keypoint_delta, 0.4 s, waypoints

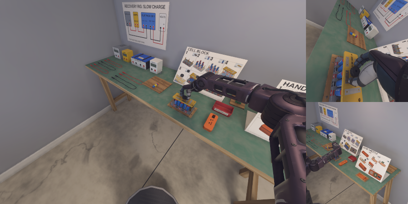R 201 431 486, 1 100 -1, -32 1 95, 38, tips 12 14 105, 20 64 105, 5 65 106, -8 34 55, -18 33 49. Base. Camera 527, 0 70 72, 100 0 0

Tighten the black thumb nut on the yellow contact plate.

R501500500526501528472501475t500503500i500497500m500496500r500500500l500500500 B500500500
